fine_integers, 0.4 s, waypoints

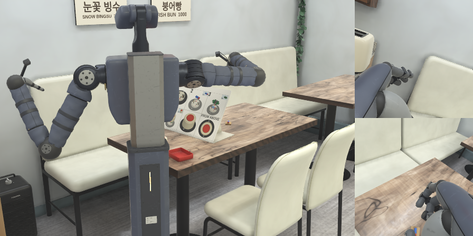R 580 -521 258, 21 37 -91, 86 -52 -1, 25, tips 16 19 107, 16 74 108, 6 43 74, -10 40 66, -22 39 60. L 343 492 345, 73 -51 -45, -64 -74 -19, 96, tips 15 12 123, 21 -106 124, 4 -106 125, -13 -107 122, -28 -104 102. Base. Camera -1554 152 713, 94 -18 -28, -19 -98 -1
58018,-52067,25818,-25004,-14050,-5437,2483,1642,1903,10691,1645,7429,10767,619,4345,7410,-981,4035,6593,-2167,3923,5970,34313,49185,34456,23038,-10148,15143,9600,1500,1196,12309,2111,-10563,12425,400,-10617,12531,-1257,-10691,12154,-2815,-10436,10223,0,0,0

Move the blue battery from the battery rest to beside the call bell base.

59915,-57802,18989,-22546,-15660,-6471,2530,1635,1898,10691,1644,7443,10772,620,4346,7421,-983,4035,6599,-2150,3926,5978,34347,49172,33838,23047,-10144,15139,9600,1500,1195,12310,2111,-10562,12425,400,-10616,12531,-1257,-10691,12154,-2815,-10435,10223,9,0,-5
